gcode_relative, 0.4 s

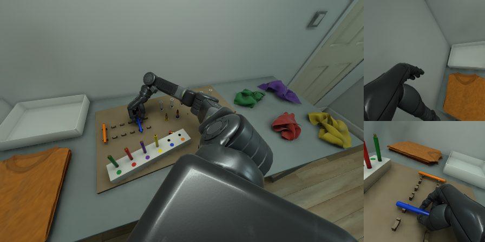R 458 -362 834, -28 33 -90, 60 79 10, 0, tips 16 36 124, 19 58 126, 6 44 72, -10 40 63, -21 39 58. L 524 152 1372, 0 0 -100, -100 0 0, 96, tips 15 12 123, 21 -106 124, 4 -106 125, -13 -107 122, -28 -104 102. Base. Head -61 48. Camera 55 -71 1369, 29 -58 -76, -87 -49 4

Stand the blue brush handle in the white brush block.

T1 G91 G1 X-8.9 Y1.5 Z28.6 A-0.1 B-4.2 C2.6 S0.0
T1 M100 (index) -0.1 -1.4 -0.5
T1 M100 (middle) 0.0 0.2 -4.9
T1 M100 (ring) 0.1 -0.1 -4.3
T1 M100 (little) -0.7 0.9 -2.7
T2 G91 G1 X0.3 Y0.0 Z-0.1
